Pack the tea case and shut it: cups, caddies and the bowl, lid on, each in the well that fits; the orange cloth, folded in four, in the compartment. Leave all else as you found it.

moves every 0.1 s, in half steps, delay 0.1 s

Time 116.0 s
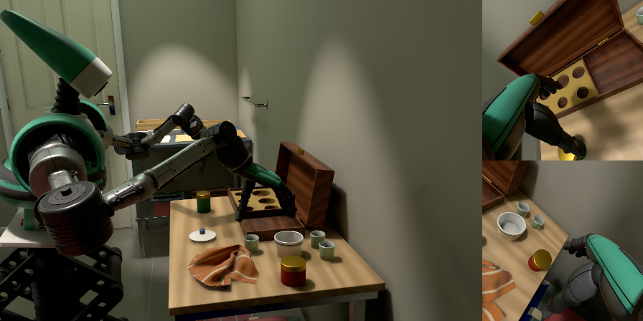C514 R512587474500600501596499529096t515488623i521606624m504606625r487607622l472604602e433559404 L477592588499600500405499470096t515512623i521394624m504394625r487393622l472396602e397578634

hold
R499498502
R498498508506502501500
R495498520515504505500
R491494531524506510500
R487488543534508513500e500498500
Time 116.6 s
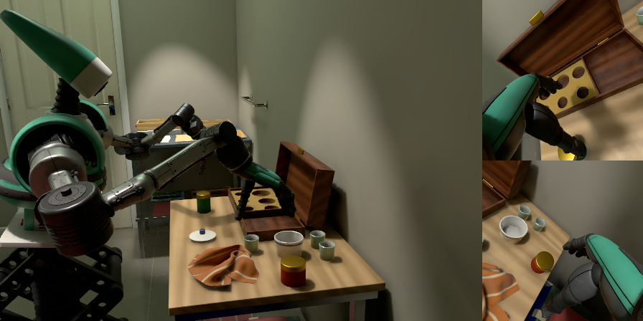C514 R511586477498600509596500527096t515488623i521606624m504606625r487607622l472604602e434560404 L477592588499600500405499470096t515512623i521394624m504394625r487393622l472396602e397579634

R484482555543512517500e502496501
R481474564552516521500e502498501
R479464572560518528500e502502501
R479450574567520536500e502502501
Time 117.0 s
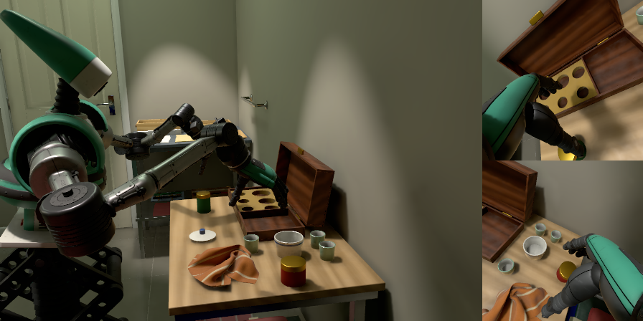C514 R507581491486590542598506518096t515488623i521606624m504606625r487607622l472604602e434560404 L477592588499600500405499470096t515512623i521394624m504394625r487393622l472396602e397579634

R478434576574524544500e502502501
R479420572580526554500e502502501
R484404563584526564500e502502501
R492392552588528575500e502502501
